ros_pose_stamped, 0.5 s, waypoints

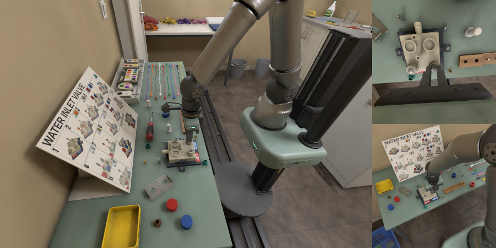R 428 92 884, 0 0 -100, -1 -100 0, 13. Base. Camera 515 555 1379, -11 -73 -67, -99 13 3
pose: {position: {x: 0.4278, y: 0.0915, z: 0.8840}, orientation: {x: 1.000, y: -0.005, z: 0.000, w: 0.000}}
gripper: {position: 0.0134}
base: {forward: 0.0000, left: 0.0000, turn_left: 0.000}

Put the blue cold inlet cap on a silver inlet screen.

pose: {position: {x: 0.4279, y: 0.0930, z: 0.8922}, orientation: {x: 1.000, y: 0.000, z: 0.000, w: 0.000}}
gripper: {position: 0.0505}
